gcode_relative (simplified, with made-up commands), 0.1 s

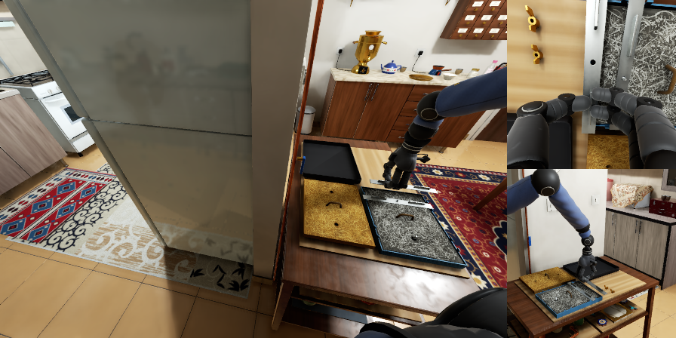R 580 -725 80, -1 2 -100, -91 42 2, 0, tips 0 -12 157, 15 9 160, -15 8 159. Base. Camera 137 -27 654, 75 -16 -64, -22 -98 -1

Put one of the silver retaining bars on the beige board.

G91 G1 X17.2 Y-9.9 Z-7.5
